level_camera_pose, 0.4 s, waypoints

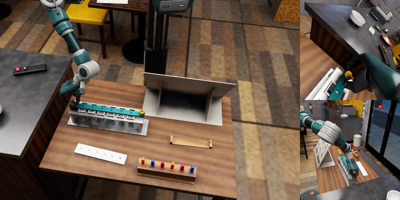R -335 972 824, 0 100 0, -100 0 0, 31, tips 15 24 124, 24 70 125, 6 70 126, -10 40 66, -21 39 59. Base. Camera 1099, 3 75 66, 100 -4 0
R416743456500600500400500500031t500500500i500500500m500500500r500500500l500500500 B500500500

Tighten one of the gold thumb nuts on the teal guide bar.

R416743456500600500420500439031
